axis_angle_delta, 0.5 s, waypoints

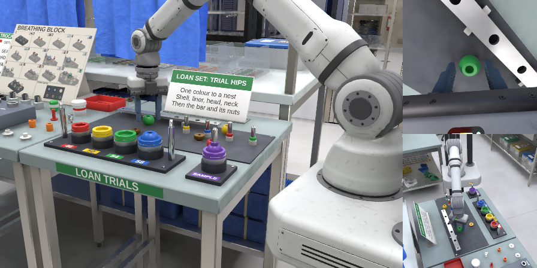R 698 -59 29, 1 0 -100, -51 -86 0, 48. Camera -105 752 359, 57 -76 -32, -80 -60 2

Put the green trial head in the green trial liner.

position: 0.0 0.0 0.0; rotation: 0.48 0.87 0.14 0.3; gripper: 3.1
